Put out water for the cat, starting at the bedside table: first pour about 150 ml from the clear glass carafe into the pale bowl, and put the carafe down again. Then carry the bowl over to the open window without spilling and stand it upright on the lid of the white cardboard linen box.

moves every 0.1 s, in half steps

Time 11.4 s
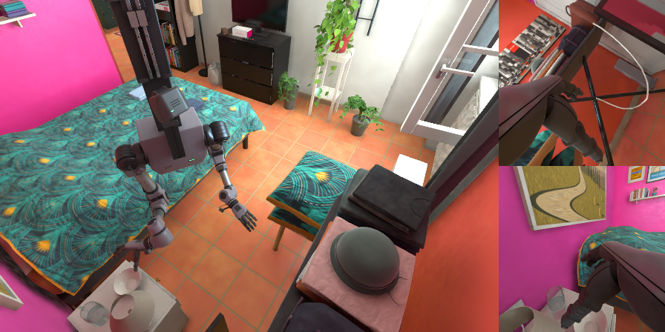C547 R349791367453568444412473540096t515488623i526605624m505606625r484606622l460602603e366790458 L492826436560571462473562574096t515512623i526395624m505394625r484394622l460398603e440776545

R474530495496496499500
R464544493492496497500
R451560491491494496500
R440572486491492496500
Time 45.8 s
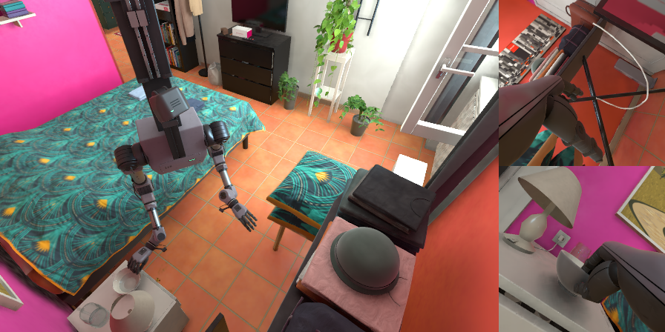C547 R331869387465572440465431437000t515537624i521552625m505551624r488555621l467572609e340787478 L492826436560571462473562574096t515512623i526395624m505394625r484394622l460398603e440776545

R500454500495500504500l499497500
R498448499495500504500l499497500
R498438496l499497500
R496432495i498476488l499497500
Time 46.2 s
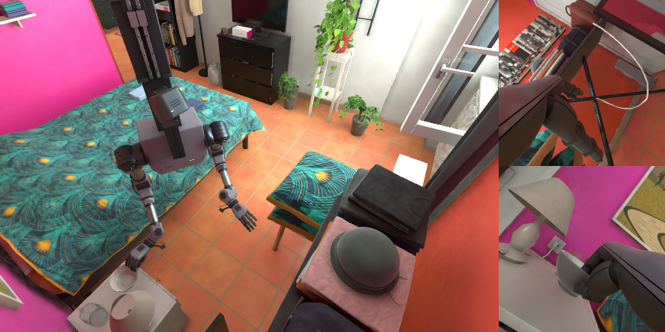C547 R331858386464571439465429438000t515537624i521552625m505551624r488555621l467572609e336784485 L492826436560571462473562574096t515512623i526395624m505394625r484394622l460398603e440776545

R496424492l499497500
R494420491l499497500
R493418488l499498500
R492416487l499498500
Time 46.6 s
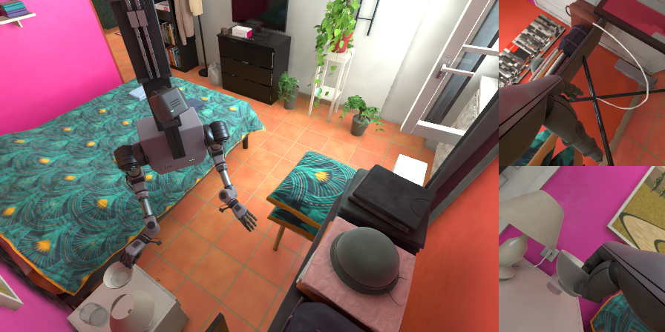C547 R329842385464571440465430438000t515537624i521552625m505551624r488555621l467572610e327779491 L492826436560571462473562574096t515512623i526395624m505394625r484394622l460398603e440776545

R491416484l498498500
R489416483m500493496l498497500
R489412483t508542475l498497500
R490416486l498497500
